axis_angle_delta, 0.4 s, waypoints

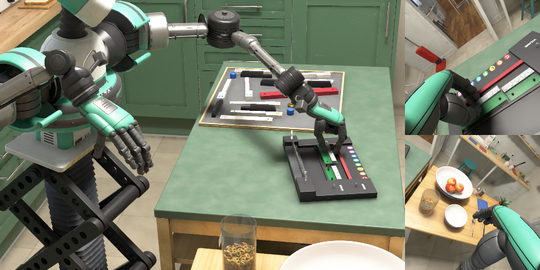R 403 -332 269, 1 0 -100, 100 1 1, 96, tips 15 -12 123, 21 106 124, 4 106 125, -13 107 122, -28 104 102. L 647 272 40, 2 2 -100, -89 -45 -3, 8, tips 16 -36 124, 24 -60 126, 7 -58 126, -10 -41 60, -21 -40 55. Base. Camera 1098 -1283 915, -42 78 -46, 89 45 -4

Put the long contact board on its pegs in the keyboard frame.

right position: 0.0 0.0 0.0; thumb: 0.0 0.0 0.0
left position: -0.1 0.0 -1.2; rotation: -0.01 -0.03 -1.00 0.8; gripper: 0.0; thumb: 0.0 -0.6 -0.2; index: 0.0 0.3 -0.1; middle: 0.0 0.4 -0.1; ring: 0.0 0.0 0.0; little: 0.1 0.0 0.0
